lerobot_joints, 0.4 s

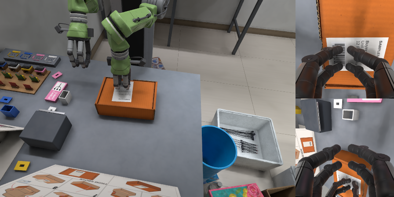R joints -5 -35 60 100 30 -110 -137, 502 -190 159, 57 -5 -82, -81 8 -58, 12, tips 19 -14 146, 18 14 146, -18 14 147, -18 -14 147. L joints -26 15 48 44 130 134 -30, 546 -23 88, 1 0 -100, 100 -9 1, 6, tips 19 11 146, 18 -11 147, -18 -11 146, -18 9 146. Torso joints 707. Base. Camera 1047 50 634, -62 4 -79, 2 100 3
{"right_j1.pos": -4.6, "right_j2.pos": -34.9, "right_j3.pos": 60.0, "right_j4.pos": 99.7, "right_j5.pos": 29.5, "right_j6.pos": -109.5, "right_j7.pos": -136.6, "right_grip.pos": 9, "right_thumb_x.pos": 18.5, "right_thumb_y.pos": -14.3, "right_thumb_z.pos": 146.3, "right_index_x.pos": 18.4, "right_index_y.pos": 13.6, "right_index_z.pos": 146.3, "right_middle_x.pos": -18.4, "right_middle_y.pos": 13.6, "right_middle_z.pos": 146.7, "right_ring_x.pos": -18.4, "right_ring_y.pos": -13.7, "right_ring_z.pos": 146.6, "left_j1.pos": -25.5, "left_j2.pos": 15.0, "left_j3.pos": 47.6, "left_j4.pos": 43.9, "left_j5.pos": 129.8, "left_j6.pos": 134.3, "left_j7.pos": -29.6, "left_grip.pos": 5, "left_thumb_x.pos": 18.8, "left_thumb_y.pos": 11.1, "left_thumb_z.pos": 146.5, "left_index_x.pos": 18.4, "left_index_y.pos": -11.1, "left_index_z.pos": 146.7, "left_middle_x.pos": -18.4, "left_middle_y.pos": -10.8, "left_middle_z.pos": 146.4, "left_ring_x.pos": -18.4, "left_ring_y.pos": 9.5, "left_ring_z.pos": 146.3, "t1.pos": 706.9, "forward.pos": 0.0, "left.pos": 0.0, "turn_left.pos": 0.0}

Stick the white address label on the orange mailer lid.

{"right_j1.pos": -4.6, "right_j2.pos": -35.2, "right_j3.pos": 60.0, "right_j4.pos": 99.9, "right_j5.pos": 29.5, "right_j6.pos": -109.6, "right_j7.pos": -136.6, "right_grip.pos": 16, "right_thumb_x.pos": 18.5, "right_thumb_y.pos": -20.3, "right_thumb_z.pos": 146.3, "right_index_x.pos": 18.4, "right_index_y.pos": 20.6, "right_index_z.pos": 146.3, "right_middle_x.pos": -18.4, "right_middle_y.pos": 20.6, "right_middle_z.pos": 146.7, "right_ring_x.pos": -18.4, "right_ring_y.pos": -20.7, "right_ring_z.pos": 146.6, "left_j1.pos": -25.3, "left_j2.pos": 15.2, "left_j3.pos": 47.8, "left_j4.pos": 43.4, "left_j5.pos": 129.6, "left_j6.pos": 135.0, "left_j7.pos": -30.1, "left_grip.pos": 11, "left_thumb_x.pos": 18.9, "left_thumb_y.pos": 17.2, "left_thumb_z.pos": 147.6, "left_index_x.pos": 18.4, "left_index_y.pos": -18.9, "left_index_z.pos": 146.8, "left_middle_x.pos": -18.4, "left_middle_y.pos": -16.9, "left_middle_z.pos": 147.4, "left_ring_x.pos": -18.4, "left_ring_y.pos": 20.0, "left_ring_z.pos": 147.4, "t1.pos": 706.6, "forward.pos": 0.1, "left.pos": 0.1, "turn_left.pos": 0.0}
